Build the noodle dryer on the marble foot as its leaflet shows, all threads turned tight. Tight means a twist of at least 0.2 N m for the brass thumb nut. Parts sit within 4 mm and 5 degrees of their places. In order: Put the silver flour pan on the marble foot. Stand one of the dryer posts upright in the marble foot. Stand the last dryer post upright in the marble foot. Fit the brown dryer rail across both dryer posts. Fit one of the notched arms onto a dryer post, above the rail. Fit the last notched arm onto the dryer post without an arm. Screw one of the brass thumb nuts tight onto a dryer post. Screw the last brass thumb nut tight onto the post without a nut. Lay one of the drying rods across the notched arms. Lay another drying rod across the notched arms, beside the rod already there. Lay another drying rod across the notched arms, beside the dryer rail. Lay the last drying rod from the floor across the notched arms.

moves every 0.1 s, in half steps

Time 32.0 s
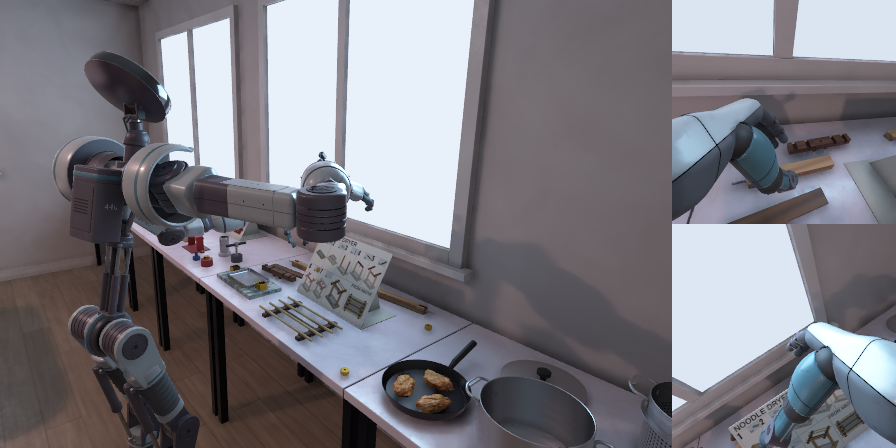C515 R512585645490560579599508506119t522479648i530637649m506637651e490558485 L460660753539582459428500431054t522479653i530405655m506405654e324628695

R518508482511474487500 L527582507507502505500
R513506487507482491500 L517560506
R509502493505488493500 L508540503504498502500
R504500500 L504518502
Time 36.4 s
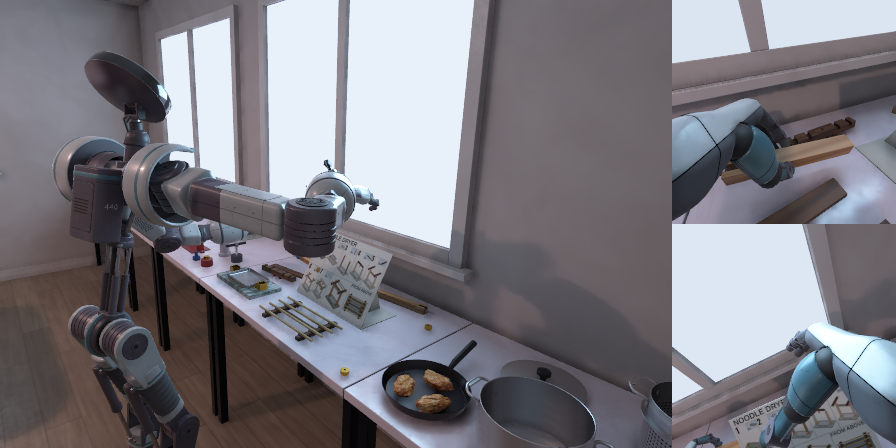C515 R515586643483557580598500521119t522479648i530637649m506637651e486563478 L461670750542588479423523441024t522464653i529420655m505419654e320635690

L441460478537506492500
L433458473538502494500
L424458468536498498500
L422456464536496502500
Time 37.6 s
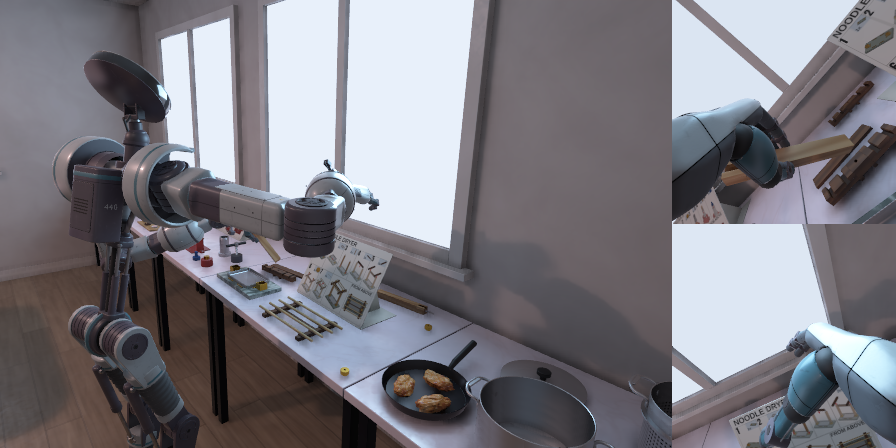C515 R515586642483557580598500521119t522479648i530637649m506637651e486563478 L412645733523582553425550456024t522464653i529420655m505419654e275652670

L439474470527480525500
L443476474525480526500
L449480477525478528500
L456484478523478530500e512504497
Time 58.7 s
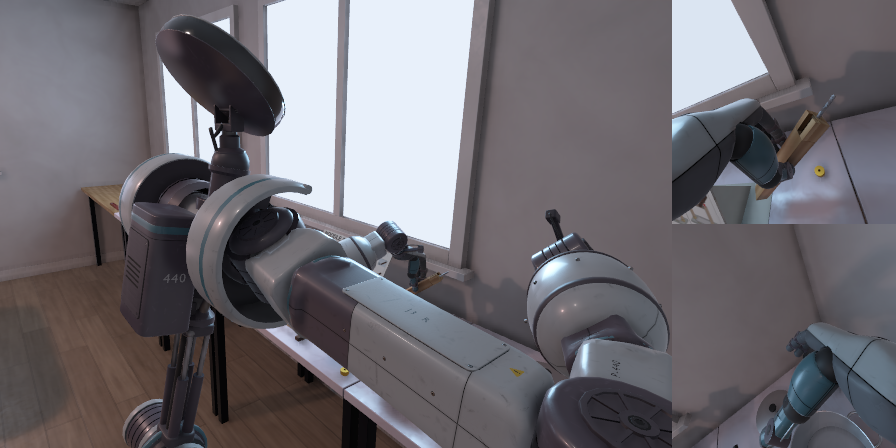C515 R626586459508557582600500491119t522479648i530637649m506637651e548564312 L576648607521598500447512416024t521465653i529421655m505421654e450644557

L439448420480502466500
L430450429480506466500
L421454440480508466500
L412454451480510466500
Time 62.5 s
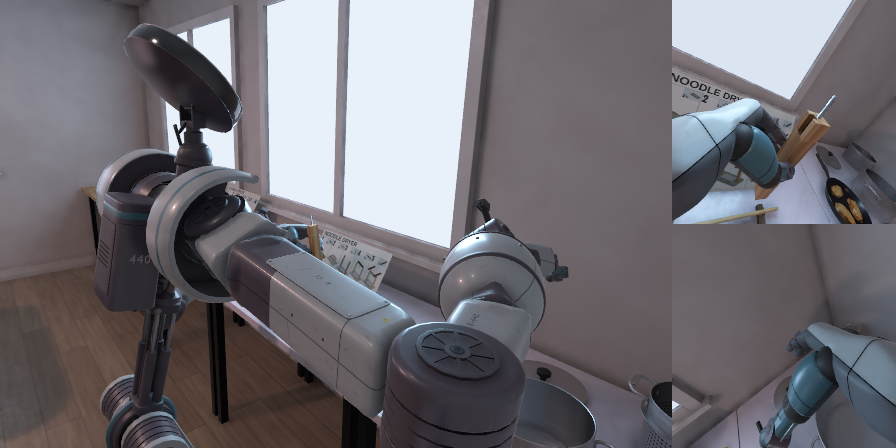C515 R601586482508557582600500490119t522479648i530637649m506637651e523564335 L480623626561542433423512437024t521465653i529421655m506421654e360657570

B495540499
B494541499
B494541500
B494542499
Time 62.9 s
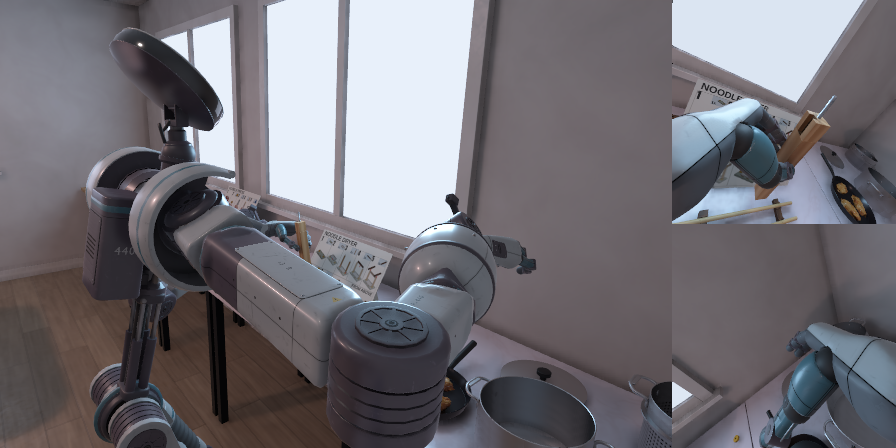C515 R589586493508557582600500490119t522479648i530637649m506637651e510564346 L468623637561542433423512437024t521465653i529421655m506421654e348657581

B495542499
B495543499
B494543500
B494542500
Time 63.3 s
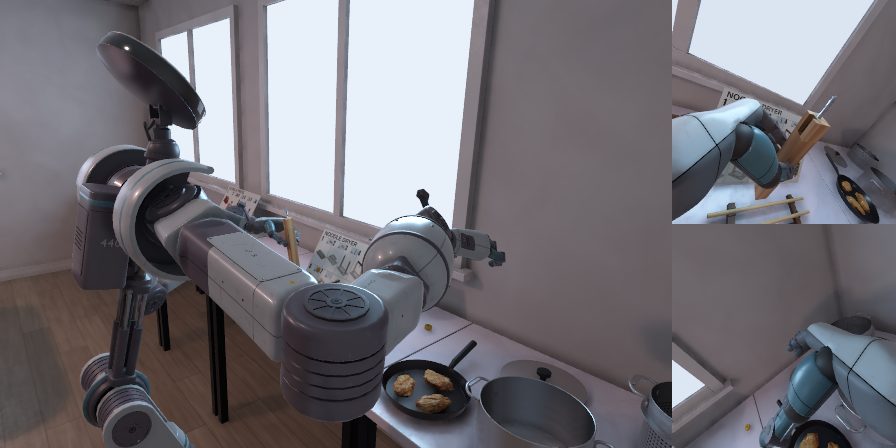C515 R576586504509557582599500490119t522479648i530637649m506637651e497564358 L456623649561542433423512437024t521465653i529421655m506421654e335657593

B494541499
B495540499
B495540499
B495539500
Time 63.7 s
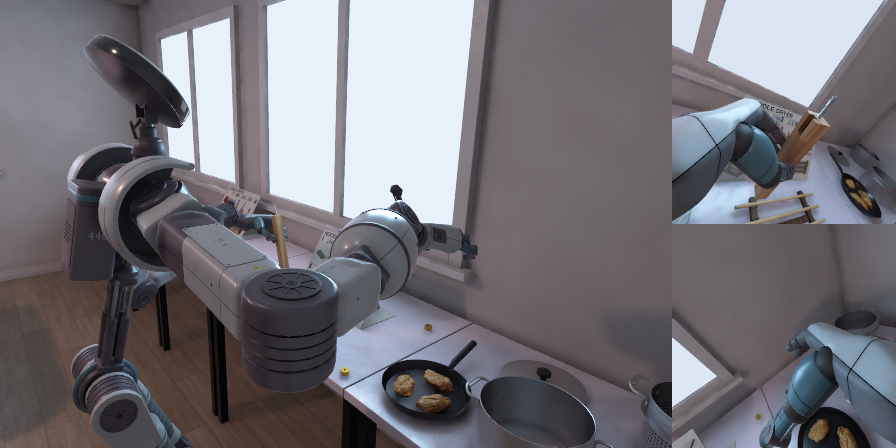C515 R563586515509557582599500490119t522479648i530637649m506637651e484564369 L444623660561542433423512438024t521465653i529421655m506421654e323657605

B495537499
B495535499
B495533499
B496532500
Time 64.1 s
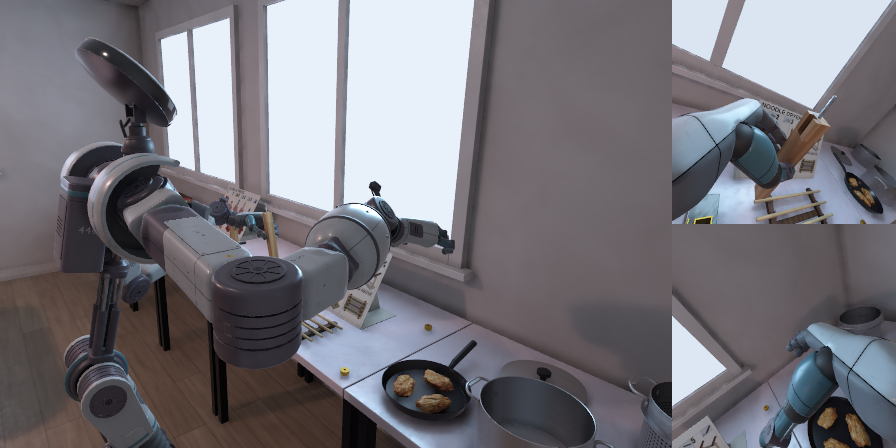C515 R552586525509557582599500489119t522479648i530637649m506637651e473564379 L433623670561542432423512438024t521465653i529421655m506421654e313657615

B496529500
B496527500
B497525499
B497522499
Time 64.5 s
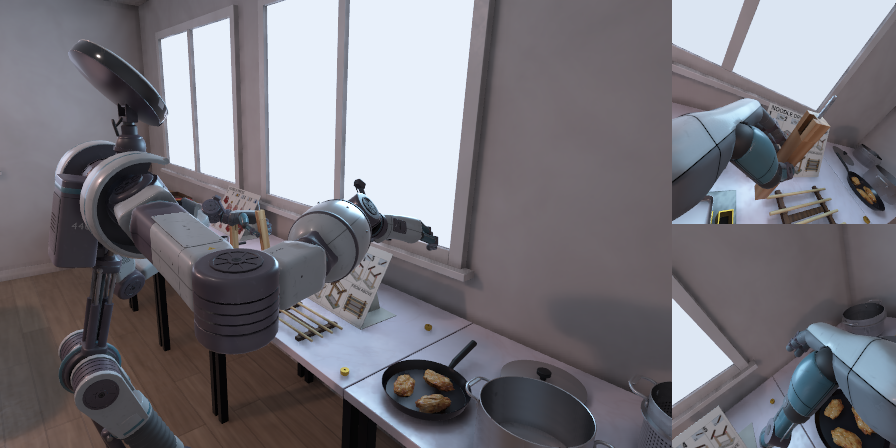C515 R545586532509557582599500489119t522479648i530637649m506637651e465564386 L426623677561542432423512438024t521465653i529421655m506421654e304657623

B498519500
B498517500
B498514500
B498511500
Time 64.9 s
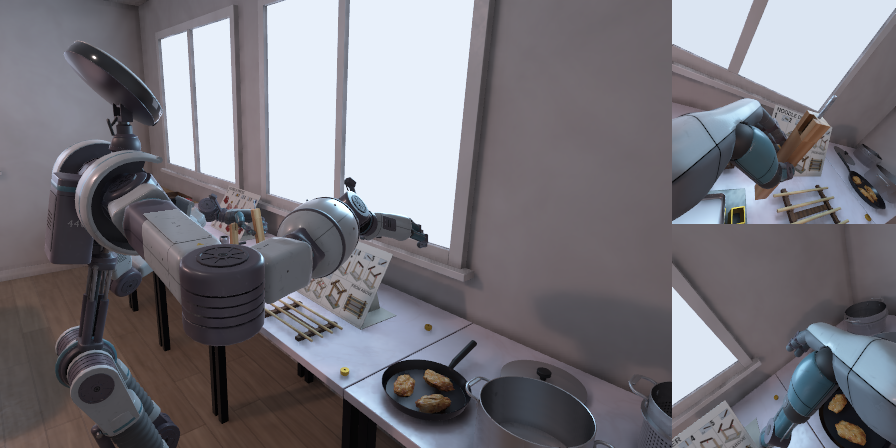C515 R539586538509557582599500489119t522479648i530637649m506637651e459564391 L420623683560542432422512438024t521465653i529421655m506421654e299657628

B499508500
B499505500
hold
hold
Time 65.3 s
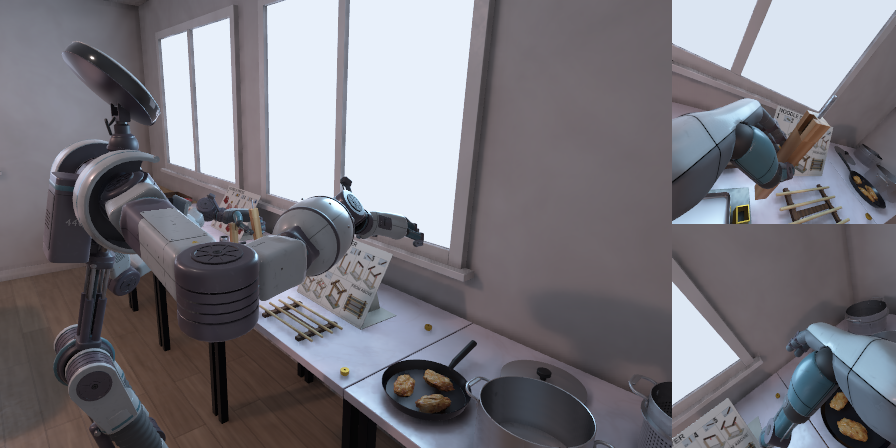C515 R537586539509557582599500489119t522479648i530637649m506637651e458564393 L418623685561542432423512438024t521465653i529421655m506421654e297657630

hold
hold
hold
L498502500
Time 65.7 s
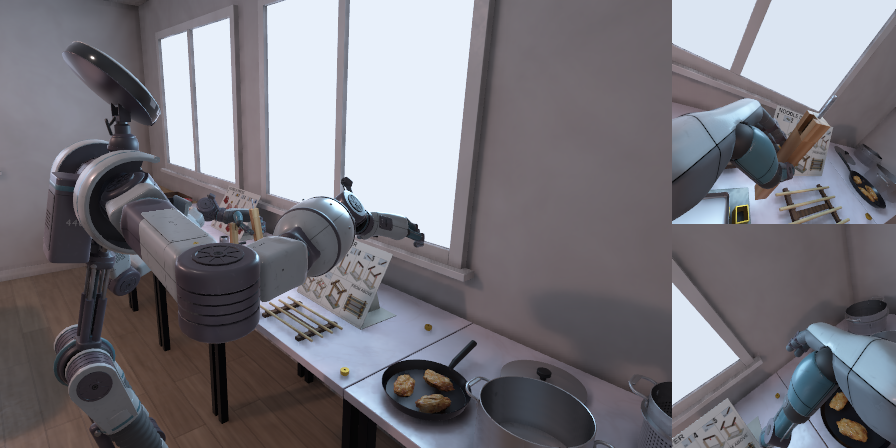C515 R537586539509557582599500489119t522479648i530637649m506637651e458564393 L418623684560542432423512438024t521465653i529421655m506421654e297657629

L498512500
L498524500
L498544502
L496560502
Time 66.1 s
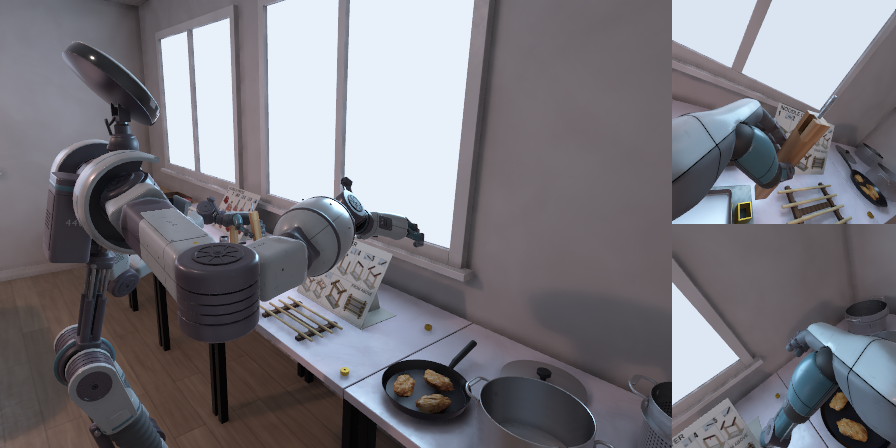C515 R537586539509557582599500489119t522479648i530637649m506637651e458564393 L418628685561542432423512438024t521465653i529421655m506421654e297658628

L496566500
L496560500
L498540500
L500524500
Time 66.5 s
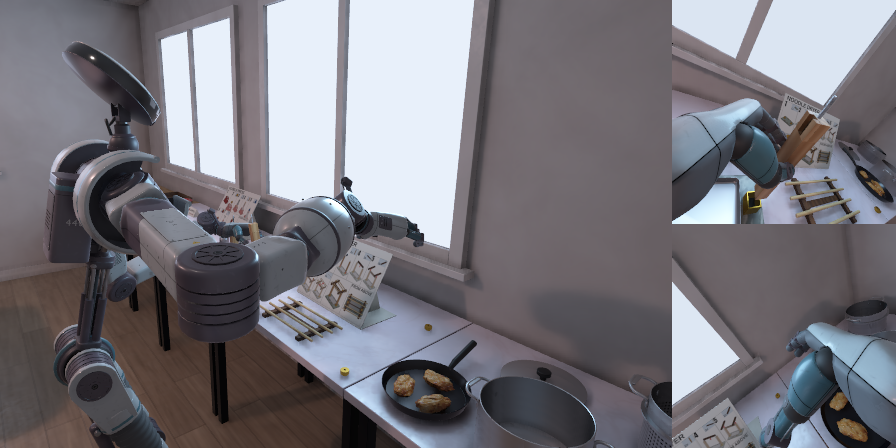C515 R537586539509557582599500489119t522479648i530637649m506637651e458564393 L417640685561542432423512438024t521465653i529421655m506421654e296661623

L500510500
L500504500
hold
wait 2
L498504500500498498500
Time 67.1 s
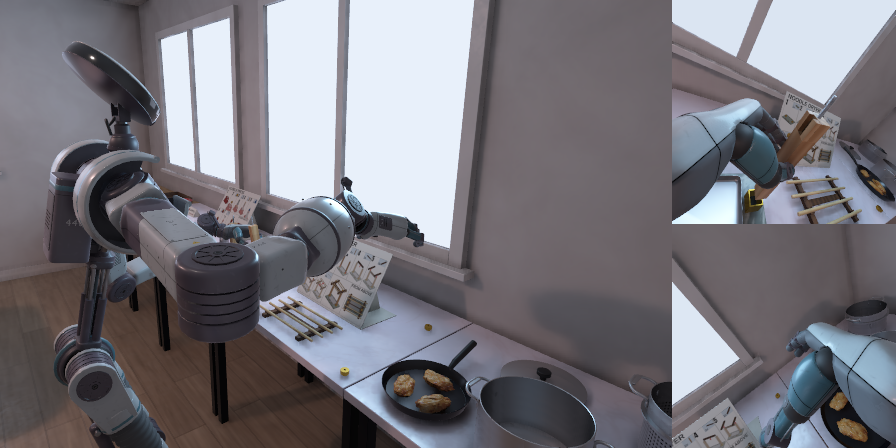C515 R537586539509557582599500489119t522479648i530637649m506637651e458564393 L417641685561542432423512438024t521465653i529421655m506421654e296661622

L496508500500496498500
L494514501500496496500
L496514500500496496500
L498516500
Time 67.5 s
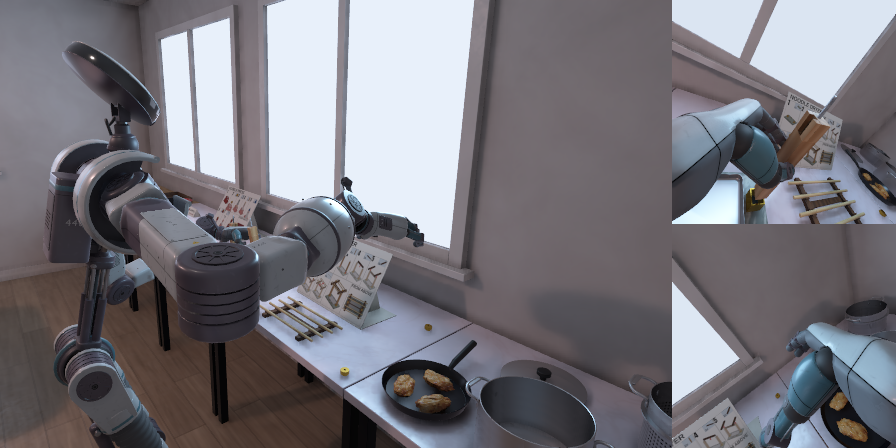C515 R537586539509557582599500489119t522479648i530637649m506637651e458564393 L416644685563541434425513436024t521465653i529421655m506421654e296662619

L500514500
L498510500
L496506500
L494502501
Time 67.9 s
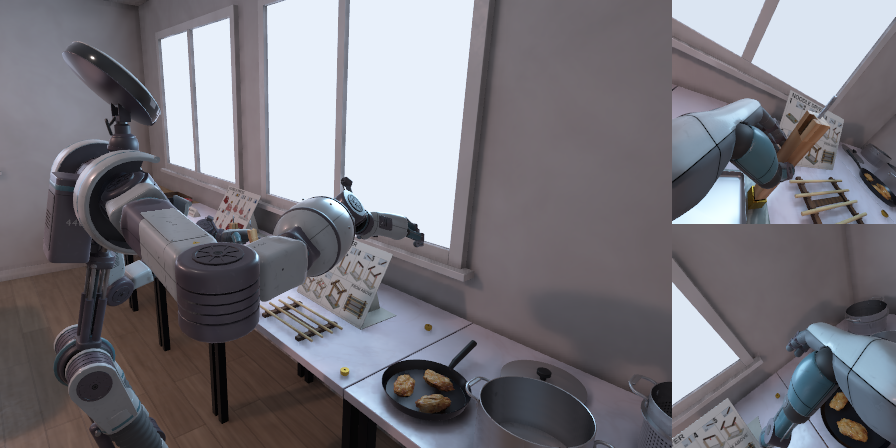C515 R537586539509557582599500489119t522479648i530637649m506637651e458564393 L416646685564540434425513435024t521465653i529421655m506421654e296663618

L494502501
L492502501
L492500501
L496500500500500502500
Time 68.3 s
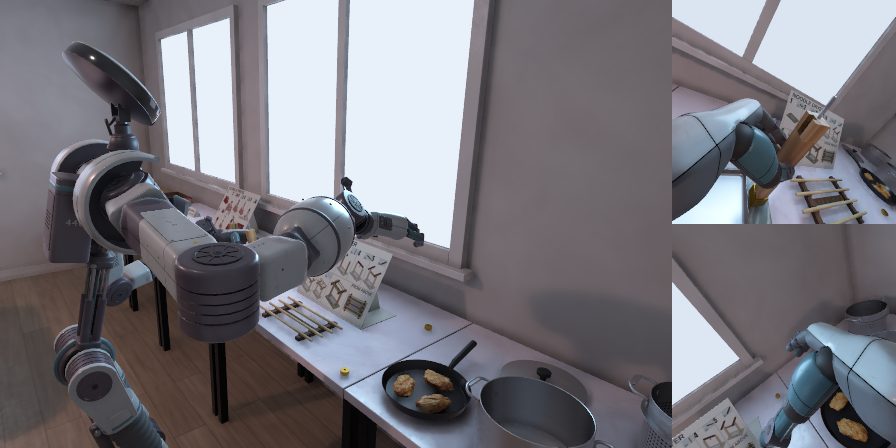C515 R537586539509557582599500489119t522479648i530637649m506637651e458564393 L415646685564540434425513435024t521465653i529422655m506421654e295663618

hold
L502502500500500504500
L504502500500500504500
L506502499501500506500
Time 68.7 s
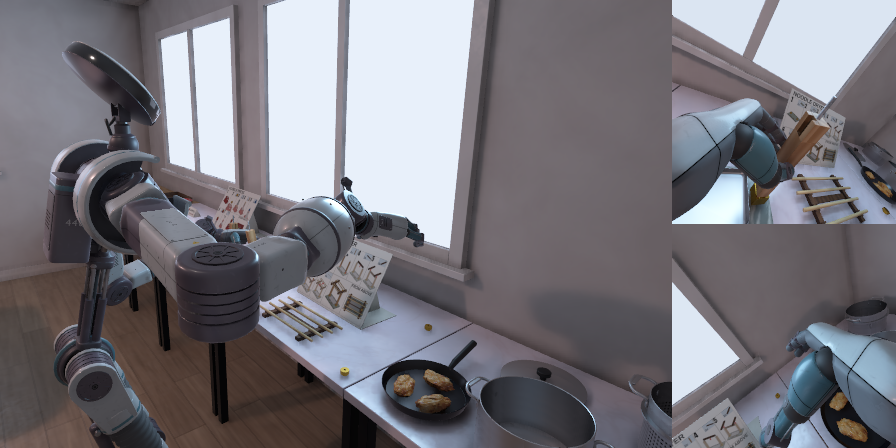C515 R537586539509557582599500489119t522479648i530637649m506637651e458564393 L415647685563542434425512435024t520465653i529422655m506420654e295662619

L506502499501500506500
L506502499501500506500
L508502499501500506500
L510502499501500508500
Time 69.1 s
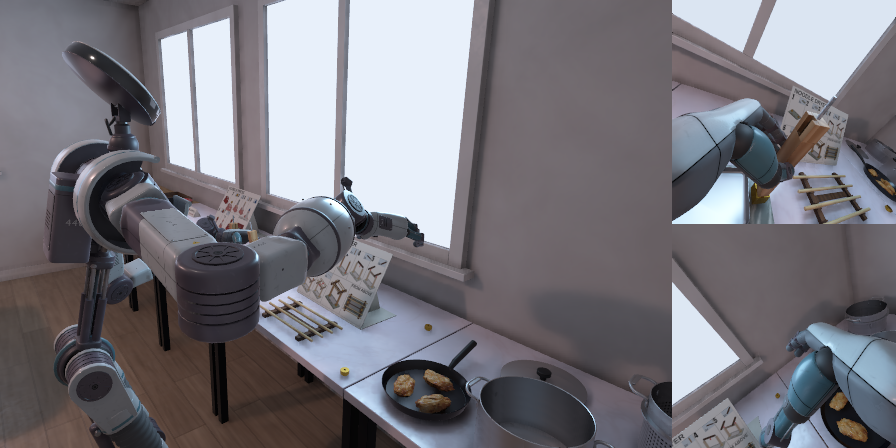C515 R537586539509557582599500489119t522479648i530637649m506637651e458564393 L417647685561544435424509435024t520465653i529422655m506420654e295661620

L510504499501500508500t505470490
L510504499501500508500
L510504499501500508500
L510504499501500508500
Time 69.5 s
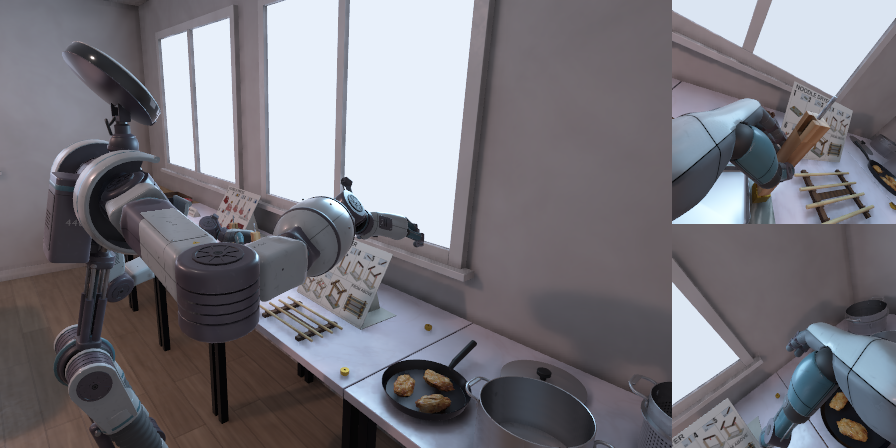C515 R537586539509557582599500489119t522479648i530637649m506637651e458564393 L419648685559548435424506435024t521465653i529422655m506420654e295660623

L510506499501500506500
L512508499501500506500
L512510499501500506500
L510510499501500506500
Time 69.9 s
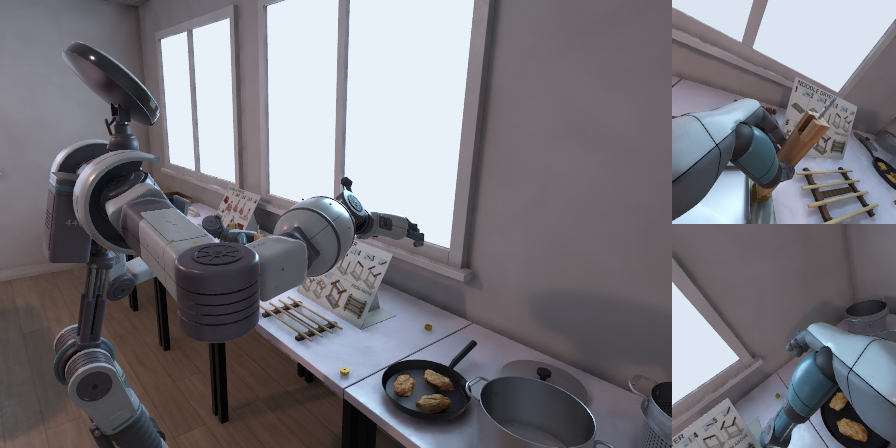C515 R537586539509557582599500489119t522479648i530637649m506637651e458564393 L421650685557551435424503436024t521465653i529421655m506421654e296660624

L506512499e508502499
L504512500500500502500
L502510500
hold
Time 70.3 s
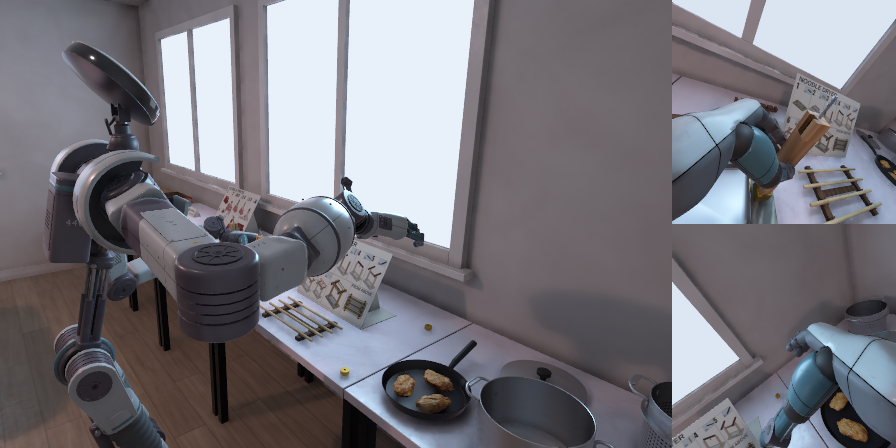C515 R537586539509557582599500489119t522479648i530637649m506637651e458563393 L422652685556552435424501436024t521465653i529421655m506421654e297660624

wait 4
Lt502484496i500511497m500505498
Lt499500500i500501500m500501500
L498502502t500501500i500499500m500499500
hold
